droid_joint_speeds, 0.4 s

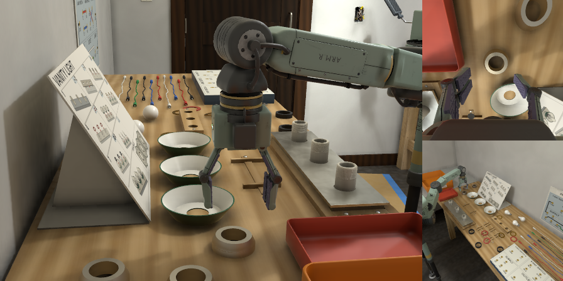R joints -53 103 87 48 81 101 104, 814 314 929, -1 -1 -100, 99 -17 -1, 85. Torso joints 602. Base. Camera 1038 976 1253, -25 -92 -31, -97 26 1

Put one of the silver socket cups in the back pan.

[0.11, -0.07, 0.05, -0.24, 0.05, -0.06, 0.17, 0.29, 0.000, 0.000, 0.000, 0.000]
